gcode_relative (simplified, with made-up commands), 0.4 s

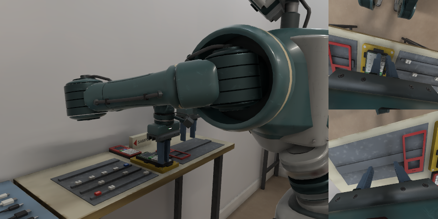R 424 -195 59, 0 0 -100, 0 100 0, 55. L 370 21 37, 0 0 -100, 0 100 0, 14. Base. Camera -149 642 341, 63 -75 -17, -76 -65 2

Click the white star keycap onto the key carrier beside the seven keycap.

T2 G91 G1 X0.0 Y0.0 Z0.0 A0.0 B0.0 C0.0 S29.1
